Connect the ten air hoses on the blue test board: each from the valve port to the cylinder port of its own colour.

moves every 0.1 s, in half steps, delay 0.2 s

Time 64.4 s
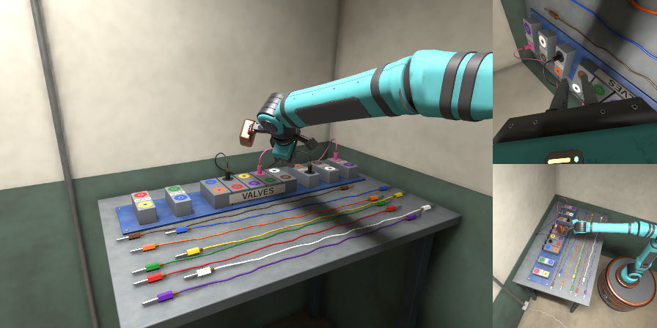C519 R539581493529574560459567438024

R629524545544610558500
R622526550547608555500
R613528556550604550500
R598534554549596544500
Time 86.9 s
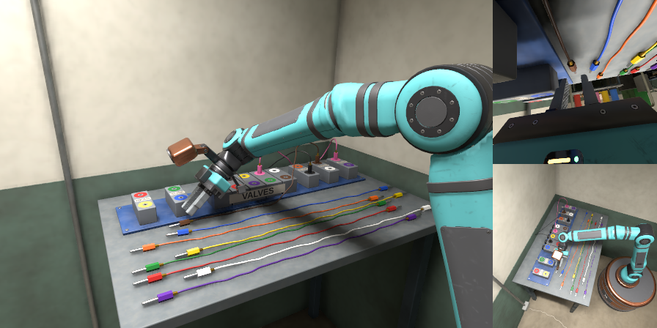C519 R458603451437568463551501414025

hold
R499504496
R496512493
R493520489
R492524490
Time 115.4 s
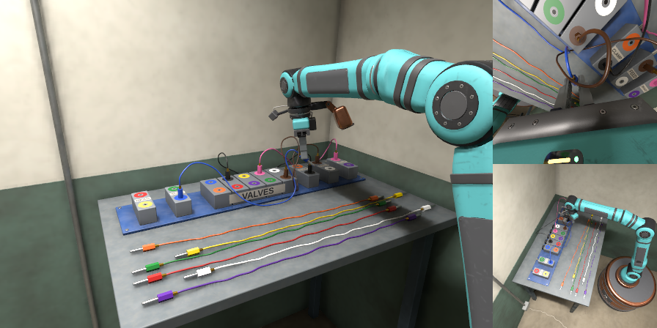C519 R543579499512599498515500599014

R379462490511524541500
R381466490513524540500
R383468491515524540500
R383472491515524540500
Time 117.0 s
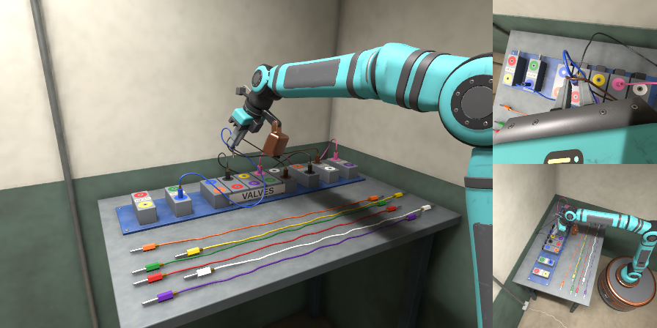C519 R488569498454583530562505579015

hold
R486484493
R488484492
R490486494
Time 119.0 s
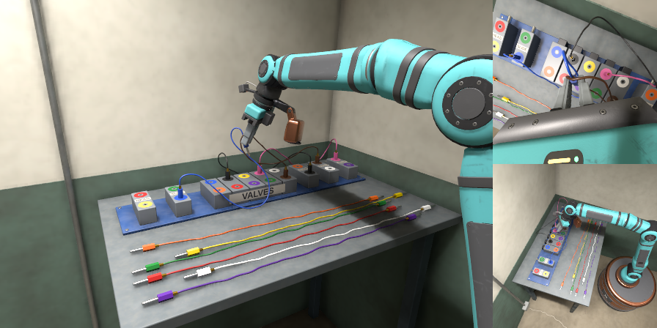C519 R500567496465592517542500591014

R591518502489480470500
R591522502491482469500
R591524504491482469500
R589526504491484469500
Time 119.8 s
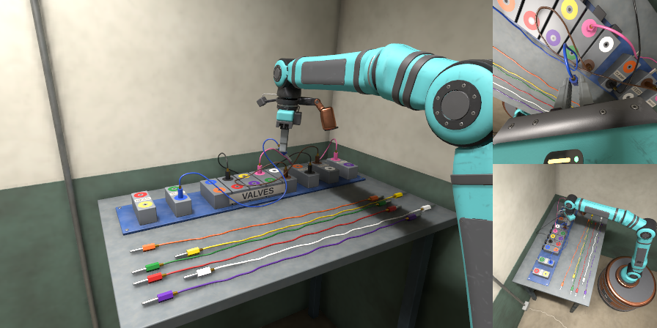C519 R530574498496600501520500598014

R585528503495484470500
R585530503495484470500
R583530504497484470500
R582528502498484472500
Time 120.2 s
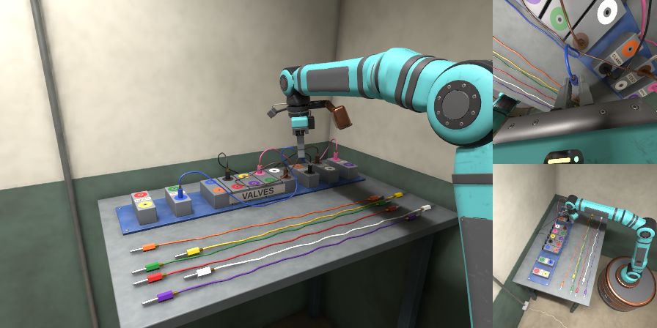C519 R545579499513599498510500600014

R580528502500484471500
R579530503500486473500
R575530504500486473500
R568528503501488477500
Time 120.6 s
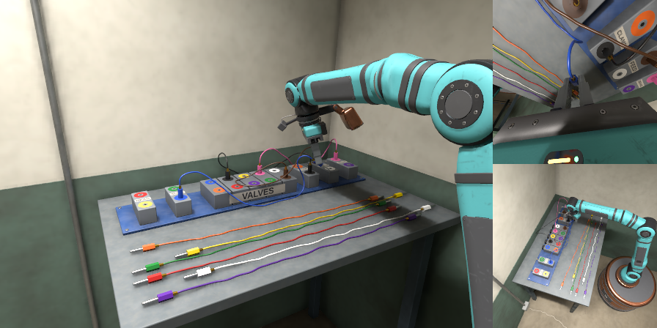C519 R559585500529596499500501600014

R558522501501488479500
R545516500501490485500
R529510500502494489500
R516504500501498494500
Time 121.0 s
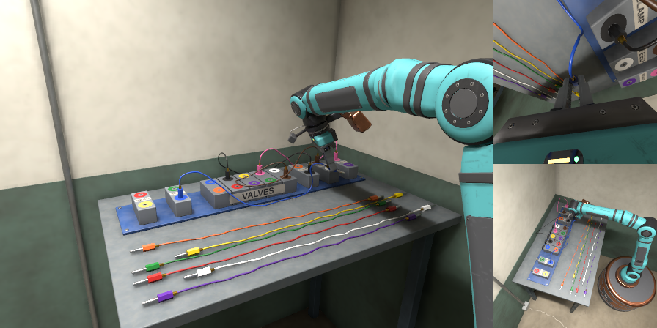C519 R570590501542591502493501600014

hold
hold
R502498498
hold
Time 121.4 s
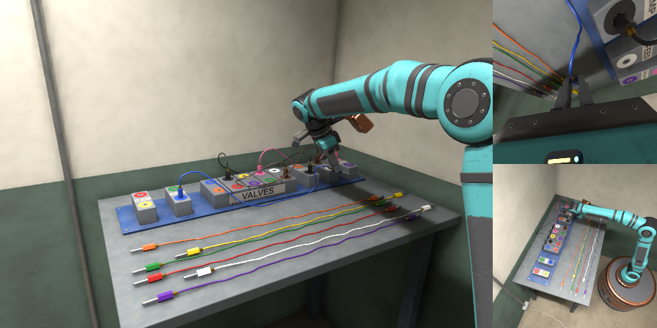C519 R573591501545589503491501600014

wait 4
R502496498
hold
hold
R494492491500500502500
R488486482499502506500
R474472467499508515500
R460458452499514521500
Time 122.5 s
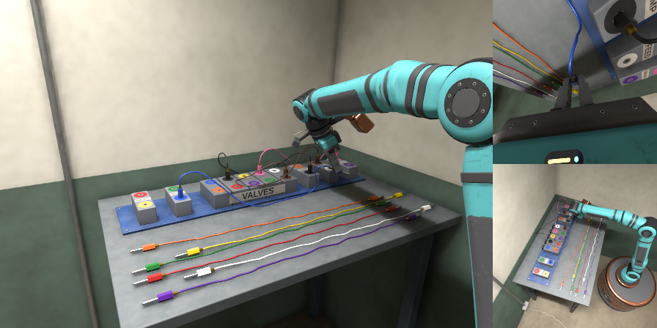C519 R573591501545589503491501600014

R446444434500518529500
R433434423500520535500
R424430417501522539500
R414428417503524540500
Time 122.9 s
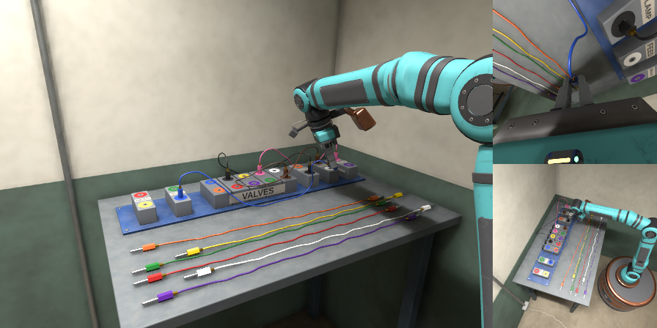C519 R566584492533594500499500600014

R401434424503524540500
R389440433505524540500
R376448442505524540500
R370452451506522538500
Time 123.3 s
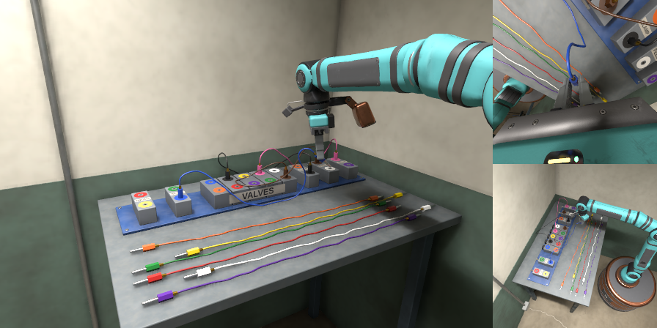C519 R552573479511599499513500599014

R367456456508522537500
R365458463510522537500
R361460474513524538500
R360464490513522538500
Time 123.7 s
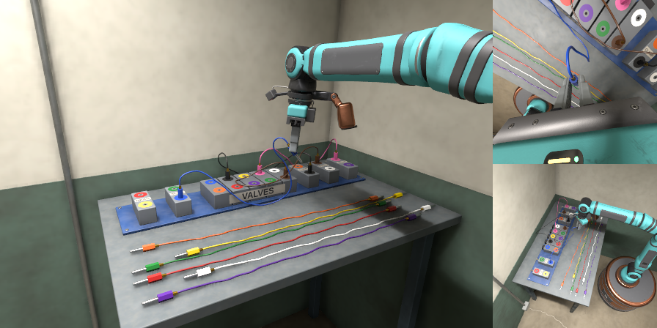C519 R530565471489599503526500596014

R362470517515524538500
R367478538517524539500
R372484560519524539500
R379488574521524536500
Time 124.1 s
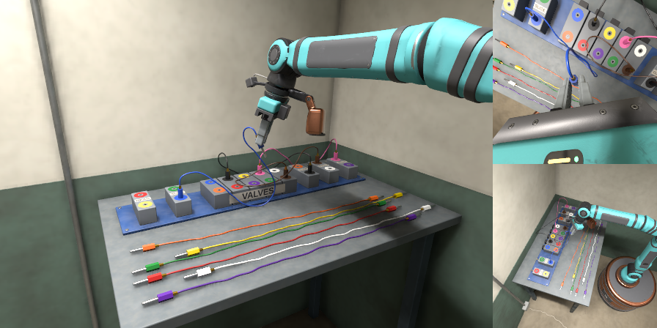C519 R506559470470594513540500592014

R384492586520524534500
R391498590520522532500
R404512583519520529500
R421526569518516525500
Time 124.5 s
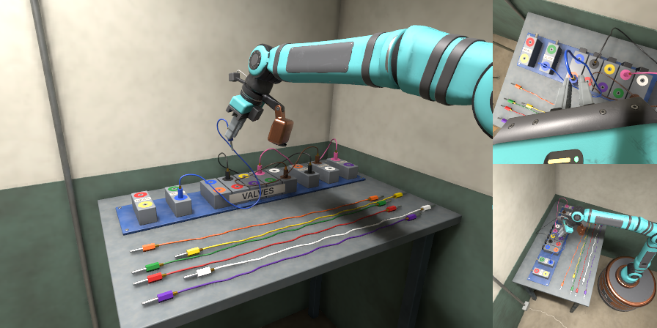C519 R488558480456586527551500586014

R445548549514512517500
R468564530508508510500
R487576513
R495582505
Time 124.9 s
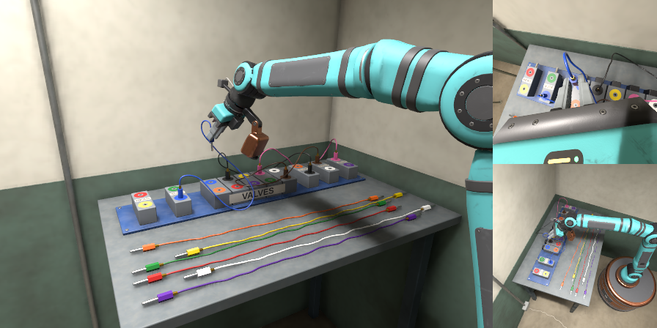C519 R472563493447574540560500580014

R500578500
R502572500
R502556498
R502538498
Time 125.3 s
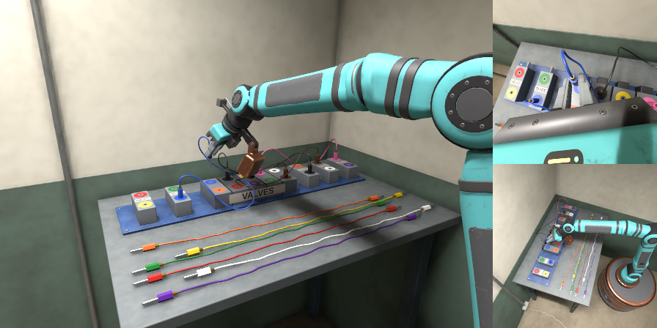C519 R471577495446574541561500579014

R502518498
R502508500
hold
hold
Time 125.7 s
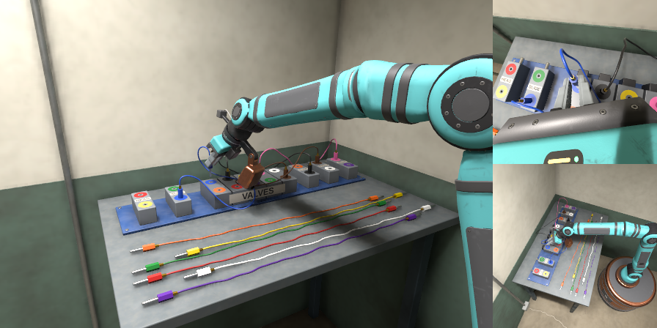C519 R471584495446574541561500579014

hold
R502496498
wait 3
R502498500
hold
hold
R502504500502500502500
R502512500503500503500
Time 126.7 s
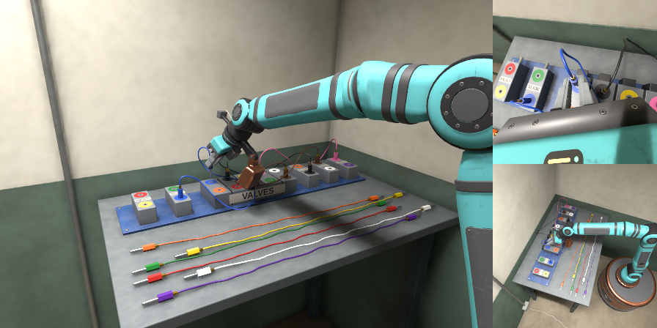C519 R471584495447574541561500579014

R502522502
R502526500
R502528500
R502528498
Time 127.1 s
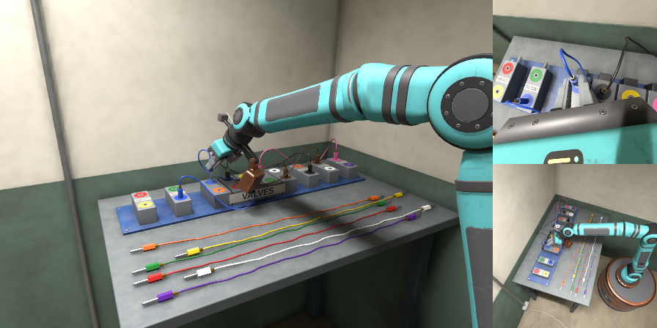C519 R471587495445572542561500579014

R502528498
R502530500
R502534500
R500542500497500497500
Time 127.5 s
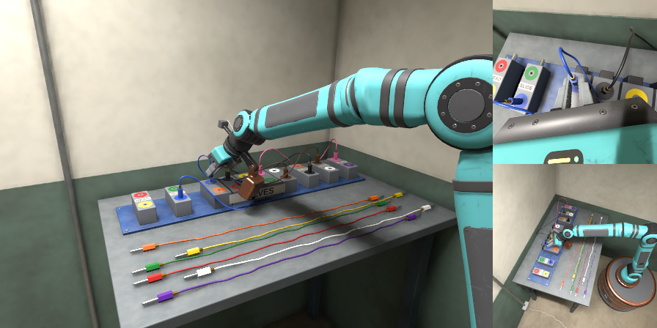C519 R471592495445572543561500579014

R500540502497500495500
R500546502
R498550502
R500544502494500493500
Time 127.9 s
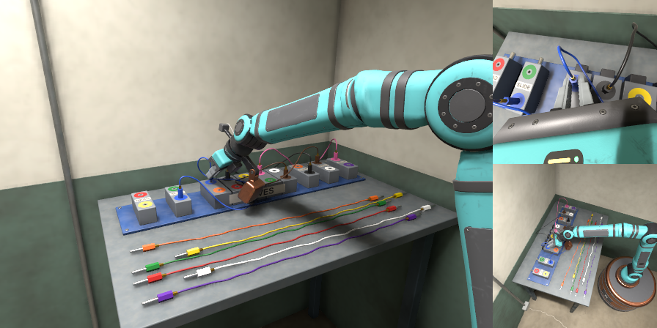C519 R471594495444571543561499579015

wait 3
R502514500497500497500
R502498500498500498500
R502496500
R502494500500500498510
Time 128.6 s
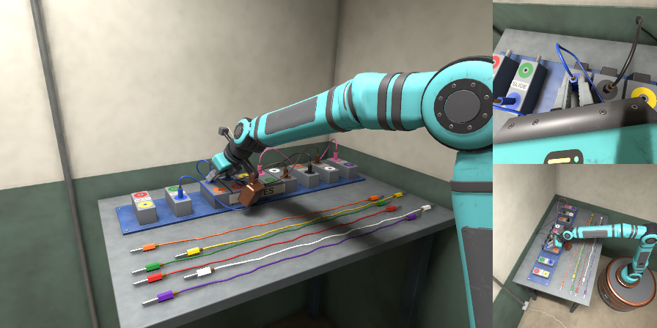C519 R471597495445572543561500579014

hold
hold
hold
R503494497
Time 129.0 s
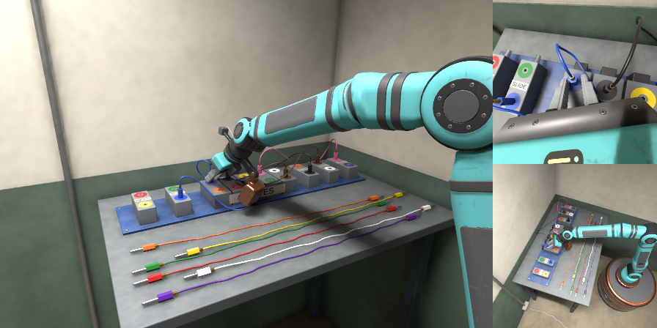C519 R471597495445572542561500579024

R505482495
R510466492500498500500
R516440488503492497500
R521424485506484492500
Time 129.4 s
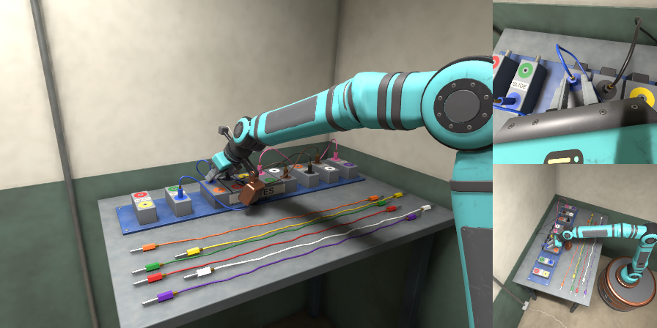C519 R471596495445572542561499579024

R522414481513470485500
R521412475519454477500
R512426464530432471500
R502446452538416467500
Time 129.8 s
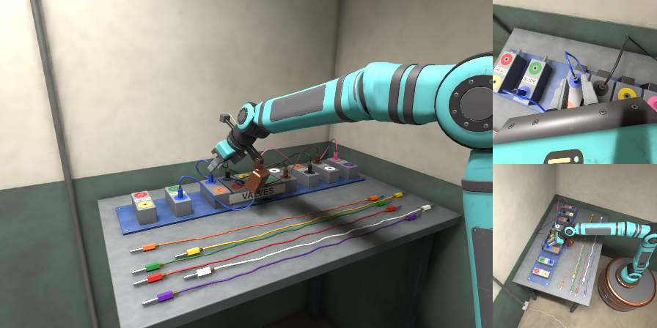C519 R474585493445573540554494584024

R485474436545402465500
R473494424552396468500
R465510416555390471500
R462520414558388477500
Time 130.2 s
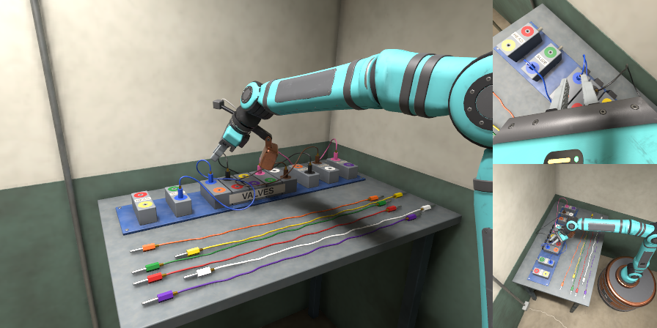C519 R475575486443577530509470595024

R460522413559388481500
R459524411560388484500
R457520409561388488500
R457520409560386493500
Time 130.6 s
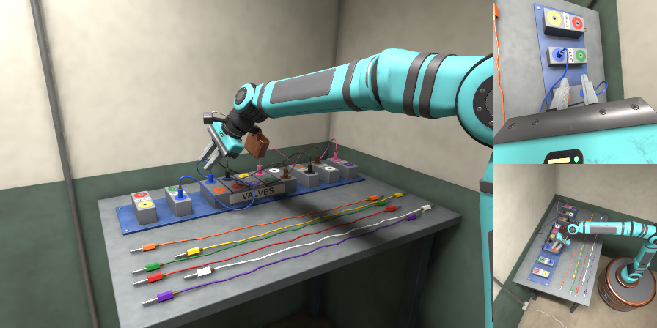C519 R468578471440578517446445564024

R457522407561386497500
R456522405564384502500
R458522403565384508500
R457522401566384512500
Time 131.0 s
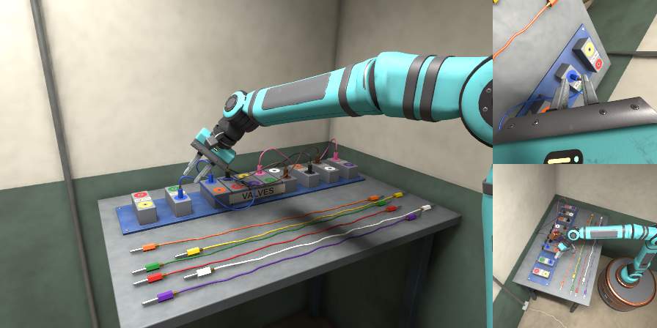C519 R461582456437578503422438494024

R459522401567386516500
R459524401566388520500
R463528410563394525500
R466534422557404526500
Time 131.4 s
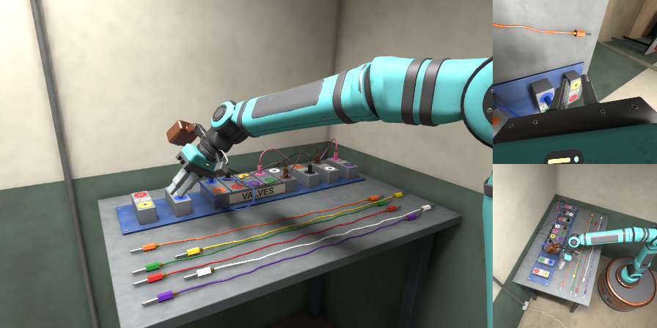C519 R453586439436576490454451426024

R470544439547418526500
R476550456539432526500
R482548473528450522500
R489542486520464516500
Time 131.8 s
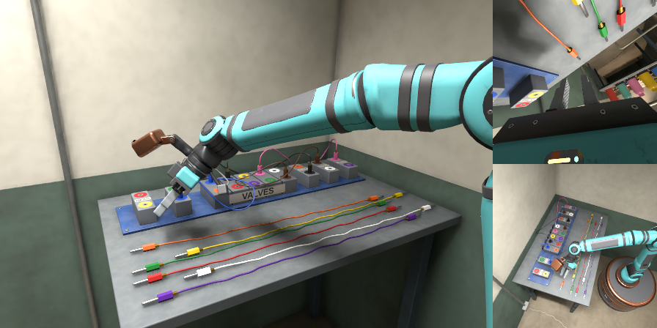C519 R446592425435573478512481403024

R492528492513478511500
R497516495508486506500
R499506496
hold
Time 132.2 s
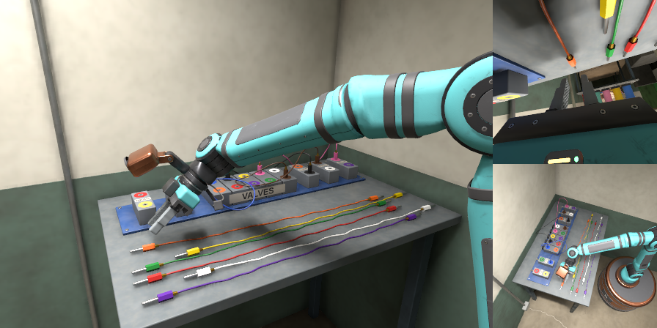C519 R443600421434569471538498407024

hold
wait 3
R502498502
hold
hold
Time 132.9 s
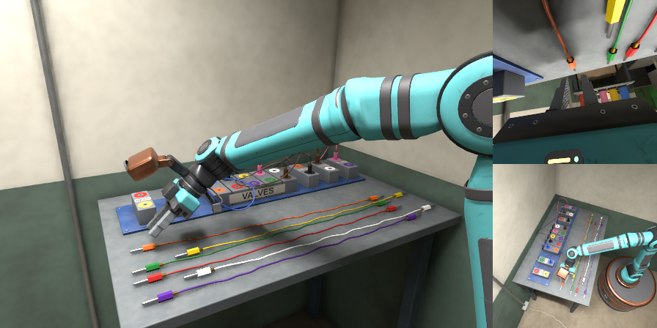C519 R443601421434569470540500408024

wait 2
R500504498
R497512497500498502500
R493524495
R491530496
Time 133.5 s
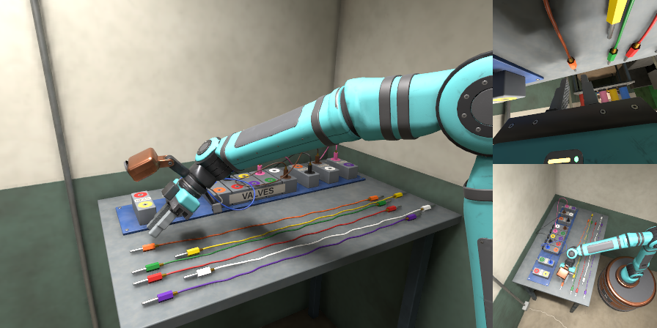C519 R443602421434569471540500408024

R491534496
R493534495
R497526497
R500520498
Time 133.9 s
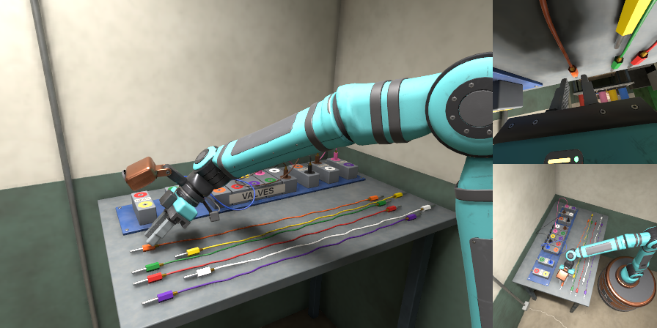C519 R441607420433568470541500409024

R502510500
R502506500
hold
hold
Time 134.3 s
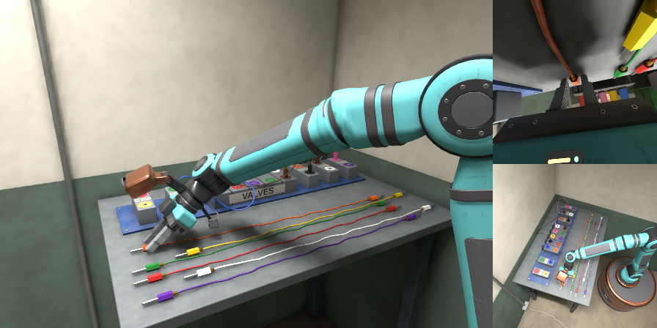C519 R441612420433568470541500409024

R502498500500500500476
hold
hold
hold
hold
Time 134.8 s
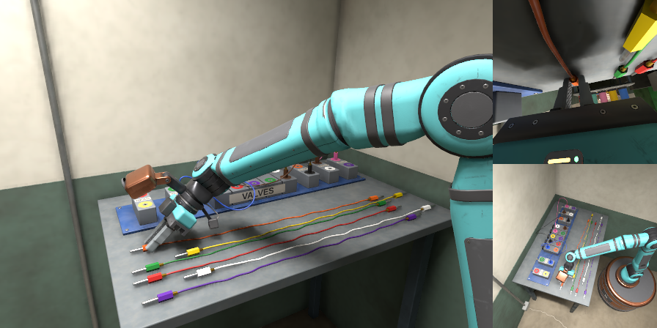C519 R441612420433568470541500409015

hold
R502490500502498498500
R504478501503496495500
R505454503507492486500
R510432506510490481500
R511412514514486472500
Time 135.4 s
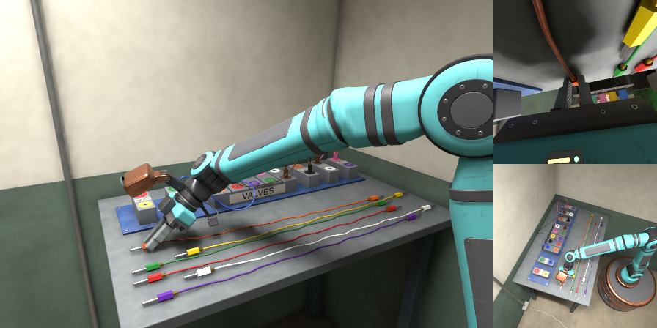C519 R441610420435570470542500409014

R515404523517482467500
R518402533521480465500
R519406541523480464500
R525412548523480464500
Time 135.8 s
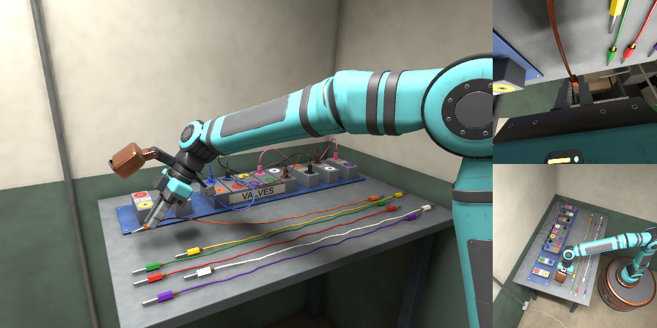C519 R442596423450582471550500414014

R531418555525480466500
R538424559525480466500
R543430564527480467500
R548436567527480467500
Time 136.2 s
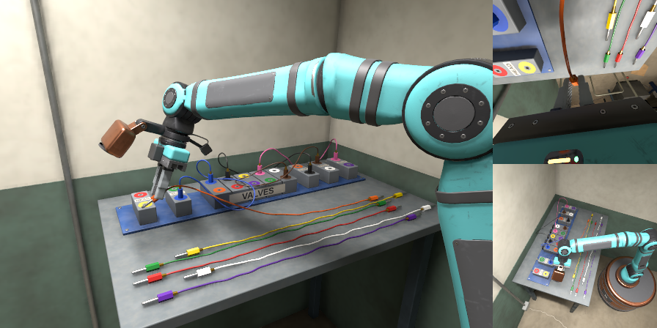C519 R446581431472594479560500420014

R550440569529478467500
R550444569530478469500
R550450569530478469500
R550456567532480470500
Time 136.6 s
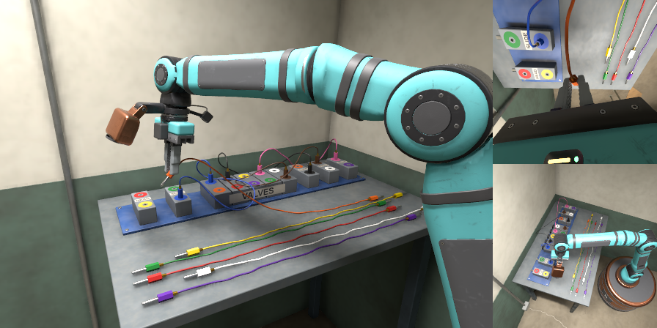C519 R453572441490599491568500427014

R552464566532480470500
R549470565535480472500
R547478563535478474500
R547484561536478476500
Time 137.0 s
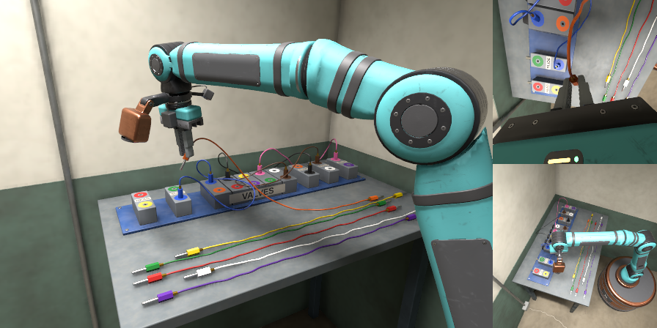C519 R462563455510599512578500437014

R546490559536478476500
R546494559538478477500
R544498560538478477500
R541504556538478479500
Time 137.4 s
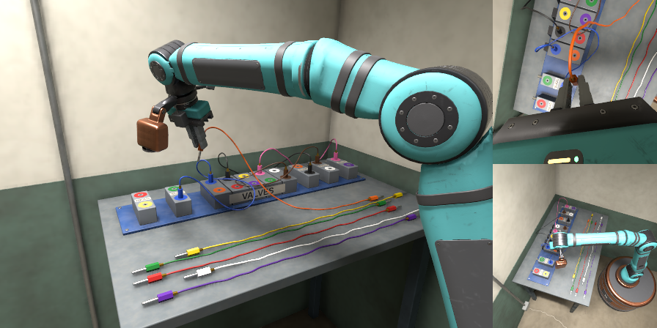C519 R470561465521592534585500447014

R539514553535480482500
R532534544530484487500
R526552533523488491500
R517570519513492495500
